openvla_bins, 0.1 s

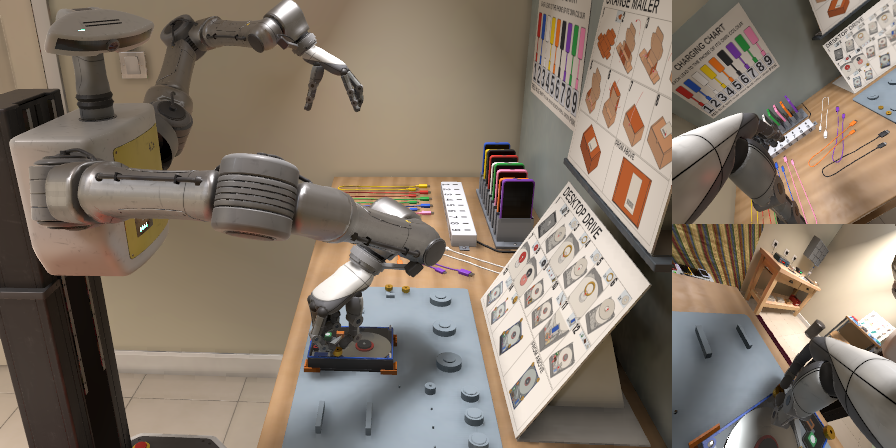R 0 212 1087, -1 93 36, -90 15 -41, 1, tips 18 38 122, 19 62 124, 7 49 69, -11 46 61. L -10 -291 1566, 3 93 38, -100 -1 9, 104, tips 9 10 133, 25 -112 135, 6 -113 135, -11 -113 131. Base. Camera 662, -2 -92 -38

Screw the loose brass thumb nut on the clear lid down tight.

128 128 129 129 170 146 0 128 128 128 128 128 128 128 128 127 128 128 128 128 128 128 128 128 128 255 128 128 128 128 128 128 128 128 128 128 128 128 128 128 128
